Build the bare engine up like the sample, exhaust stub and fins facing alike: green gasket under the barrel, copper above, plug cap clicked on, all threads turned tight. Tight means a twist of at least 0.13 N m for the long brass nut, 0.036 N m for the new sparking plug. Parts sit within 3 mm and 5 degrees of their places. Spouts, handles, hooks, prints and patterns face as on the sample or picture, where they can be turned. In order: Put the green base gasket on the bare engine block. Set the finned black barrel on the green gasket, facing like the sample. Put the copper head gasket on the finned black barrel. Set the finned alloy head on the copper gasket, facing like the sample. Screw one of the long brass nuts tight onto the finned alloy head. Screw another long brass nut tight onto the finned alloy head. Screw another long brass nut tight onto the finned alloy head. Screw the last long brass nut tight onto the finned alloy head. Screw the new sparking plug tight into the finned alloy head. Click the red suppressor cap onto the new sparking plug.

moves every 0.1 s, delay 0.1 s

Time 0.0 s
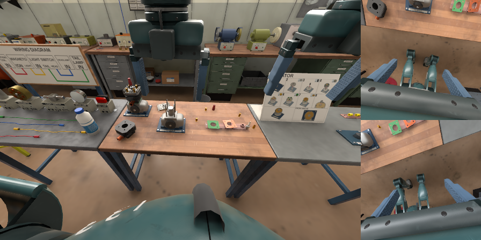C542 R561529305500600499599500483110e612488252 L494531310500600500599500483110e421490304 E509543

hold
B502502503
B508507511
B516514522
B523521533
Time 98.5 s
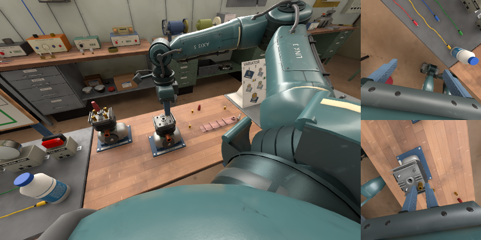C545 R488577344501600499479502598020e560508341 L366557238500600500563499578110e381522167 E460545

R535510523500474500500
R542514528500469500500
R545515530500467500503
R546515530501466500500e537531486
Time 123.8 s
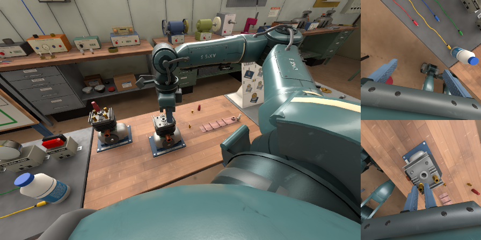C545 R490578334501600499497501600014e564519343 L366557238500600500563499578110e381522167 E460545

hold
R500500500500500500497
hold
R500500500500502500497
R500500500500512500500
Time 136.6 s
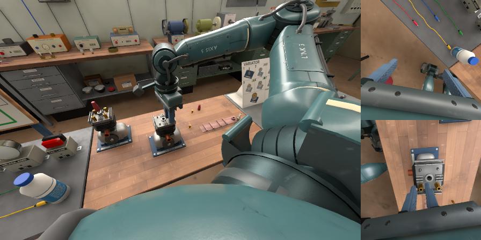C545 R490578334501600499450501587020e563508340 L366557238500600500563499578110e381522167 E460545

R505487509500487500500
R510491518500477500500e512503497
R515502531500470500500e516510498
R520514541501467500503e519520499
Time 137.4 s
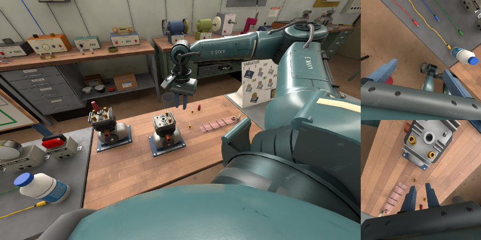C545 R502583358501600499405501532023e573516339 L366557238500600500563499578110e381522167 E460545

R523522547501465500500
R522522546501465500500
R522522547501465500503
R521523544501466501500
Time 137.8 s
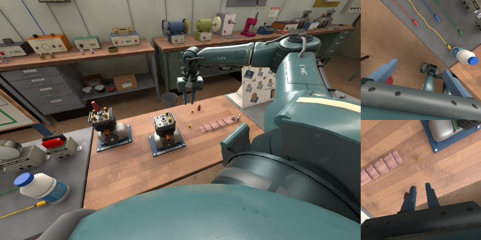C545 R513592377501600499402501483023e575523339 L366557238500600500563499578110e381522167 E460545

R516527533501468501500
R509530521501472500500
R503526510501479500500
R500518503501487500500
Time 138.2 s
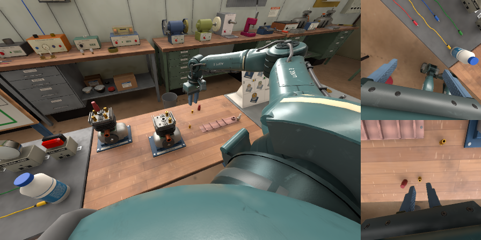C545 R519603389500600499418500443026e572527341 L366557238500600500563499578110e381522167 E460545

R499508500501494500500
hold
hold
R500500500
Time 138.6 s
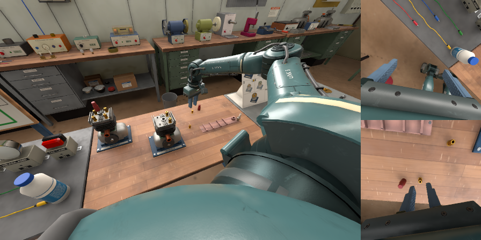C545 R519607390500600500422500437026e571528342 L366557238500600500563499578110e381522167 E460545

R500500500500499500500
R500502500500494500500
R501505500500486500500
R501509500500474500500e498501501
R501513500500465500500e497500501
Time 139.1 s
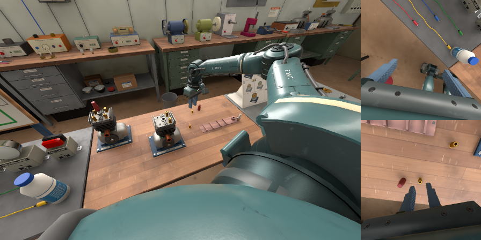C545 R519608390500600500429500430026e571528342 L366557238500600500563499578110e381522167 E460545

R500516500500461500500
R501517499501462500500
R501514500501471500500
R500510500500482500500
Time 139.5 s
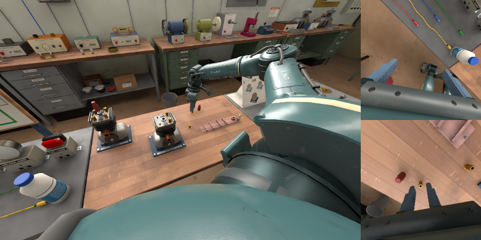C545 R519614389500600500474500404026e570530342 L366557238500600500563499578110e381522167 E460545

R500505500500492500500
hold
R500500500
hold
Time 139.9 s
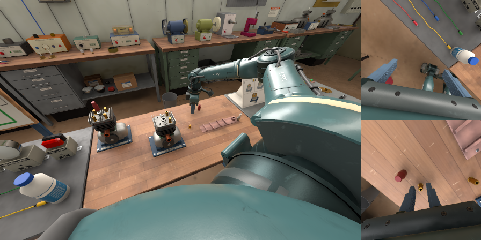C545 R519616389500600500490500400026e569531342 L366557238500600500563499578110e381522167 E460545

hold
hold
R500500500500500500494
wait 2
R500500500500500500494
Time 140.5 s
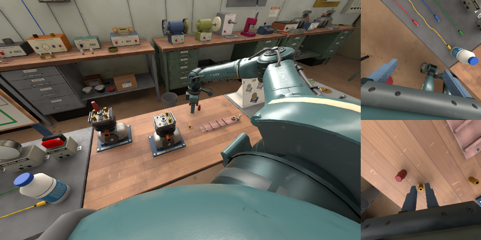C545 R519616389500600500490500401020e569531342 L366557238500600500563499578110e381522167 E460545

hold
R500500500500500500495
hold
R500500500500500500497
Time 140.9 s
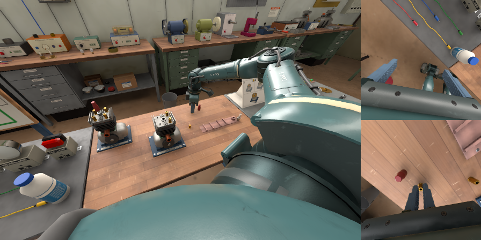C545 R519616389500600500490500401011e569531342 L366557238500600500563499578110e381522167 E460545

hold
R500500500500500500497
R500500500500500500497
R500500500500500500497
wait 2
R500494500500498500500
R500487500500493500500
R500477499500482500500
R498469497500471500500
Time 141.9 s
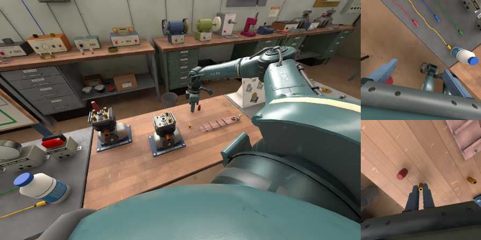C545 R519614389500600500494500400010e570530342 L366557238500600500563499578110e381522167 E460545

R490465488500461500500
R483467479500455500500e504488497
R476470471500452499500
R473472467500452499500
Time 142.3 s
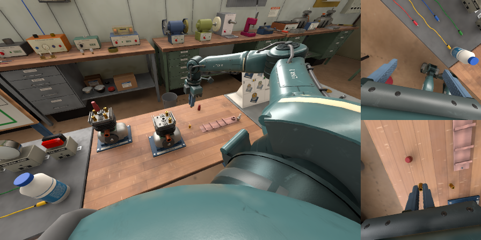C545 R516601385499600500544500410010e573527341 L366557238500600500563499578110e381522167 E460545

R472474466500452500500
R472474466500452500500
R472474465500452500500
R471474466500452500500e485487504
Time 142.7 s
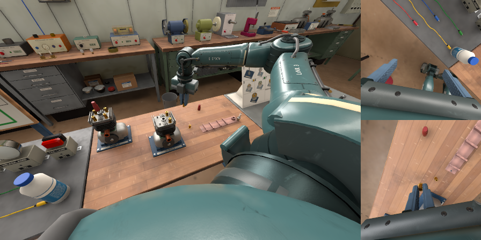C545 R504589371500600500592500460010e571523341 L366557238500600500563500578110e381522167 E460545

R471473466500452500500e483485504
R472474466500452500500e481485504
R472474465499452500500e479486504
R472474466499452500500e476487504
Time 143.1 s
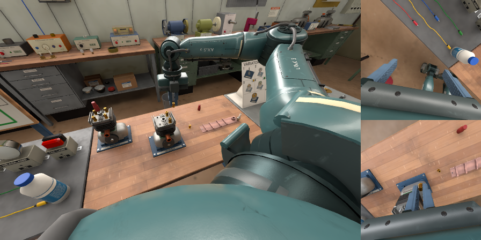C545 R492578357500600500596500528010e565518342 L366557238500600500563499578110e381522167 E460545

R472475467500453500500e474487503
R474479469500453500500e474487502
R481494477500457500500
R489511486499461500500
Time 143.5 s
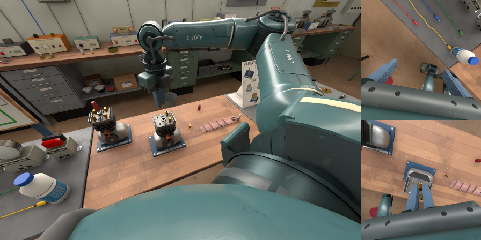C545 R480568344500600499557500582010e555512344 L366557238500600500563500578110e381522167 E460545

R496518495499472500500
R499515499500483500500
R500508500500493500500
R500503500500498500500
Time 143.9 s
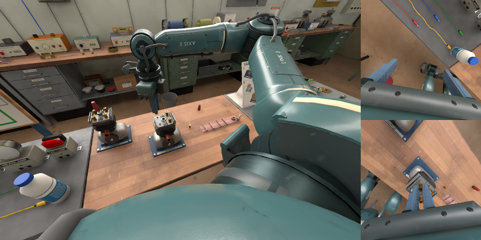C545 R477573340501600499518501598010e551514345 L366557238500600500563499578110e381522167 E460545

hold
hold
R500502500
R500505500
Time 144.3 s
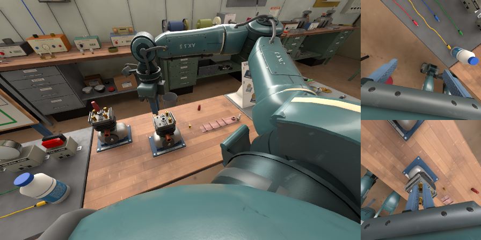C545 R477574340501600499516501599010e551515345 L366557238500600500563499578110e381522167 E460545

R500507500
R500507501
R500507501
R500506500
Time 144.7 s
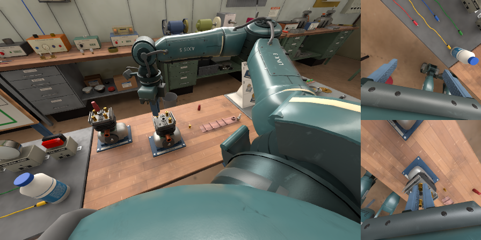C545 R477576340501600499516501599010e551516346 L366557238500600500563499578110e381522167 E460545

hold
R499502501
R499500501
hold
R499500501501502501500
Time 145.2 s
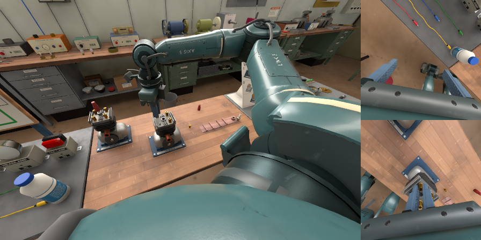C545 R477578340501600499516501599010e551516346 L366557238500600500563499578110e381522167 E460545

R499500501501515501500
R499500501500531500500e500495499
R499500501500545500500
R499500501501554500500
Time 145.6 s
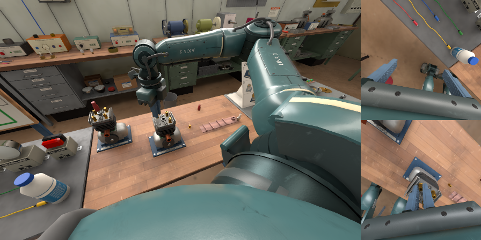C545 R477578340501600498544501590010e551516346 L366557238500600500563499578110e381522167 E460545

R500500501501558500500e500493498
R500500501500559500500
R500500501500558500500
R500500501500558499500
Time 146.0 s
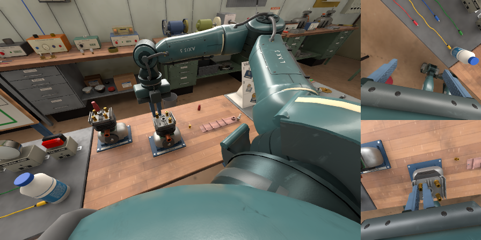C545 R477578340501600499596500529010e551513345 L366557238500600500563499578110e381522167 E460545

R500500500500558499500e499492498
R501500500501558499500
R501500500501558499500
R501500500500558499500
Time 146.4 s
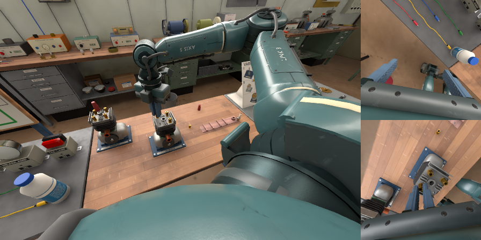C545 R477578340501600499586499449010e551511344 L366557238500600500563499578110e381522167 E460545

R501500500500559499500e499493498
R501500500500559499500
R501500500500558499500
R501500500500558499500
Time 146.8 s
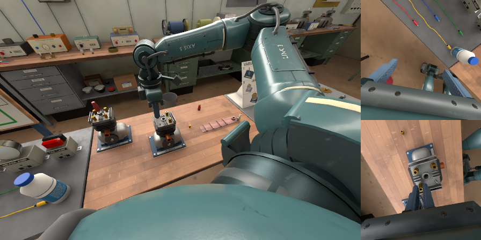C545 R477578340500600499519499402010e551509344 L366557238500600500563499578110e381522167 E460545

R501500500500557499500e498491497
R501500500500557499500
R501500500500558499500
R501500500500559499500e498491497
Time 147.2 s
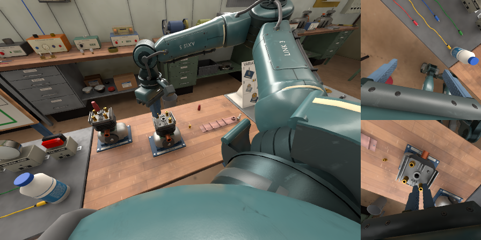C545 R477578340500600499441500419010e550506343 L366557238500600500563499578110e381522167 E460545

R501500500500558499500
R501500500500558499500
R501500500499558499500e499500500
R501500500500557499500
